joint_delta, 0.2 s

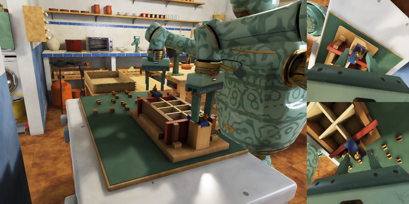R joints 119 37 -95 113 -111 110 -33, 457 -138 134, 0 0 -100, 95 -31 0, 51. L joints 136 44 -113 121 140 -95 32, 428 177 134, 0 0 -100, 92 38 0, 51. Torso joints 233. Base. Camera 740 632 347, -32 -89 -32, -94 33 4

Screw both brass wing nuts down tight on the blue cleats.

R520503478506522471221500 L552482438501504554756500 B500500500
